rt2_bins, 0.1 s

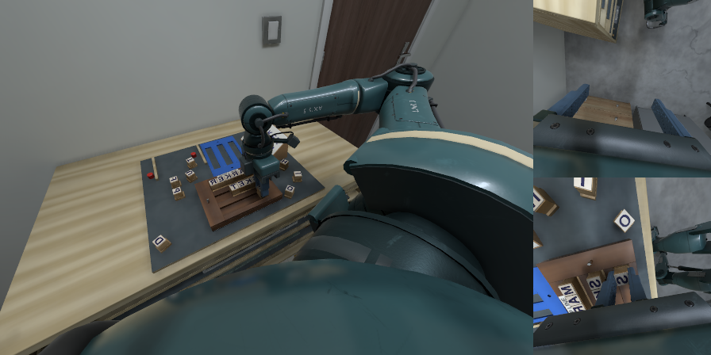R 316 -281 59, -8 1 -100, -95 29 8, 21. L 348 431 147, 1 -1 -100, -95 30 -2, 110. Base. Head -46 46. Camera 85 -58 432, 48 -50 -72, -72 -69 0

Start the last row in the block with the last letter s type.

0 127 127 127 127 126 128 255 128 128 128 128 128 128 0 128 128 128 128 128
